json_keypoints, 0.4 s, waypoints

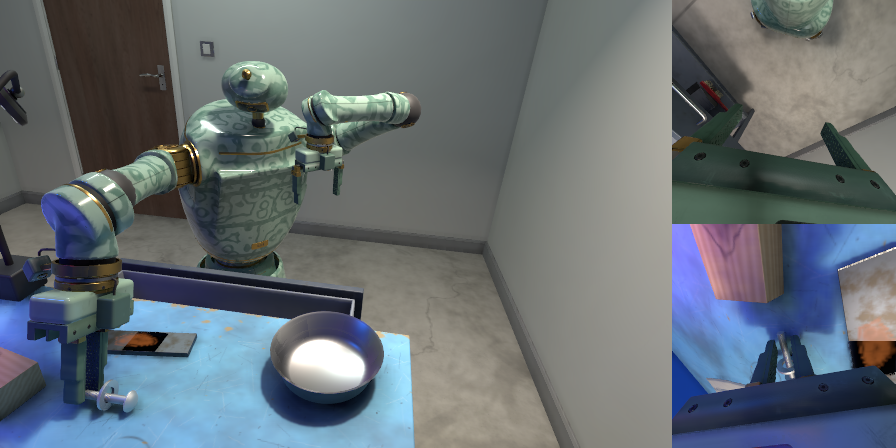R 742 -521 920, 30 -24 -92, -65 66 -38, 20. L 420 40 945, 0 0 -100, 0 100 0, 110. Camera 1178 -502 1313, -70 56 -43, 60 80 5
{"right": {"points": [706.0, -491.7, 1031.1, 754.9, -534.2, 928.1, 728.7, -507.8, 912.7]}, "left": {"points": [420.0, 39.6, 1065.0, 419.7, 104.7, 945.0, 420.1, -25.3, 944.9]}}

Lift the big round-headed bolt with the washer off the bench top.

{"right": {"points": [708.2, -492.4, 1027.1, 757.2, -534.8, 924.1, 731.0, -508.4, 908.7]}, "left": {"points": [420.0, 39.6, 1064.9, 419.7, 104.8, 945.0, 420.1, -25.2, 944.8]}}
